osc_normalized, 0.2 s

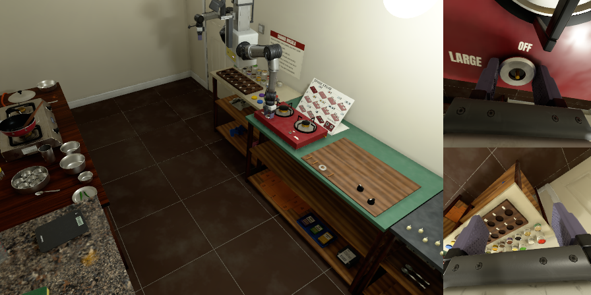R 199 -530 1138, 0 0 -100, -29 -96 0, 94. L 17 605 868, 0 0 -100, -24 97 0, 51. Base. Camera 1066 2339 2165, -27 -73 -63, -93 36 -1

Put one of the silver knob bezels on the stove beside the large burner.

[0.000, 0.000, 0.000, 0.000, 0.000, 0.000, -1.00, -0.001, 0.000, -0.034, 0.000, 0.000, 0.000, 0.02, 0.000, 0.000, 0.000]
